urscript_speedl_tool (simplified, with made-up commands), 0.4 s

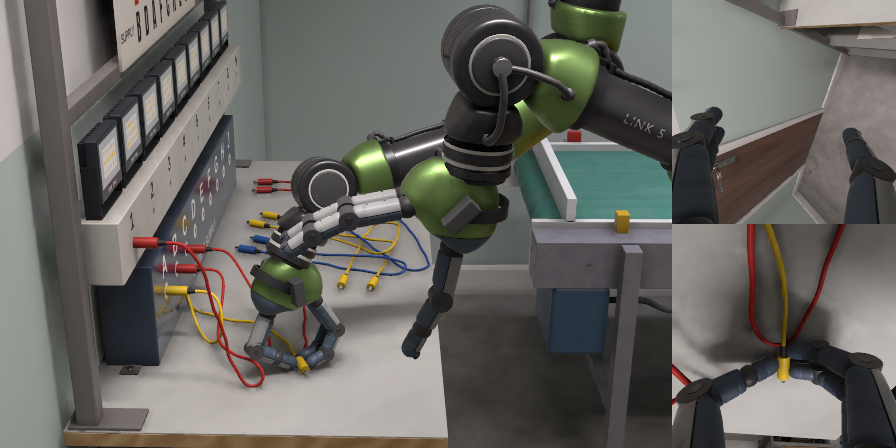R -53 644 1136, 14 99 -4, 90 -11 43, 7, tips 0 -13 128, 12 11 131, -12 11 131. L 13 385 811, -71 70 -4, 70 71 4, 126, tips 0 75 145, 12 -74 147, -12 -74 147. Base. Camera 645, -1 37 93, 100 2 0

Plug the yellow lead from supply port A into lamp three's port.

right: speedl(in_tool([0.000, 0.000, 0.000, 0.00, 0.00, 0.00]), a=5)
right: rq_move(255)
right: set_thumb([0.000, 0.032, -0.027])
right: set_index([0.000, -0.024, -0.018])
right: set_middle([0.000, -0.025, -0.018])
left: speedl(in_tool([0.000, 0.000, 0.000, 0.00, 0.00, 0.00]), a=5)
left: rq_move(0)
left: set_thumb([0.000, 0.000, 0.000])
left: set_index([0.000, 0.000, 0.000])
left: set_middle([0.000, 0.000, 0.000])
set_base([0.000, 0.000, 0.000])
